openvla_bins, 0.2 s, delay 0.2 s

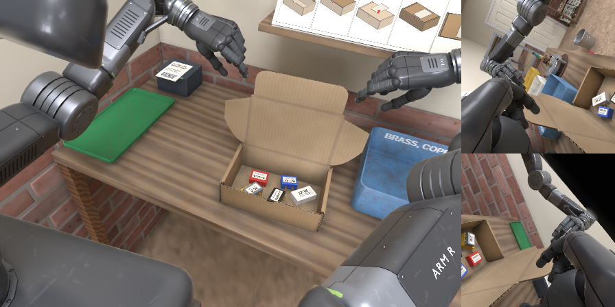R 285 -102 644, -40 34 85, -92 -19 -35, 34, tips 15 13 124, 15 80 125, 6 43 75, -10 40 66, -22 39 60. L 6 -179 709, 49 59 64, -66 -23 72, 35, tips 15 -12 124, 15 -81 125, 6 -43 74, -10 -40 66, -21 -39 60. Base. Camera 614, 4 -74 -68

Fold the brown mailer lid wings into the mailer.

124 135 138 126 127 130 91 128 128 128 128 128 128 128 128 128 128 128 128 128 128 128 132 137 136 128 128 127 92 128 128 128 128 128 128 128 128 128 128 128 128 128 128 128 128 128 128
